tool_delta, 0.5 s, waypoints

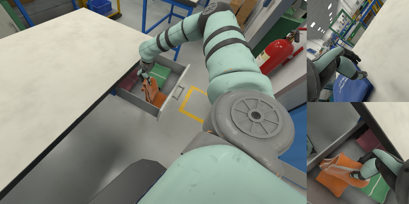R 31 545 487, 49 83 -27, -72 56 40, 9, tips 12 20 106, 20 41 105, 3 43 106. L -516 306 -8, -12 99 12, 67 17 -73, 35, tips 13 -15 105, 17 -63 106, 3 -63 106. Base. Head -43 49. Camera 1308, 10 83 55, 99 -12 0

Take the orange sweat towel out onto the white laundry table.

R517396374501502502491t504529491i496487494m502491495 L500501500500500500501i500500500m500500500 B500500500 E500500
